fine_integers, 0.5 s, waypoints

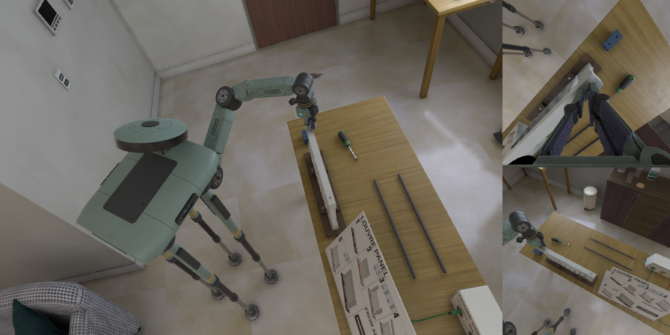R 603 -347 1068, 0 0 -100, 99 -17 0, 8. Base. Camera -238 -848 2170, 40 47 -79, 47 -84 -26
60267,-34730,106848,-23953,-20279,-5,762,0,0,0

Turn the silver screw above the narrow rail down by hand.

59839,-34484,106745,-29766,-9986,-27,46,-2,-6,-2
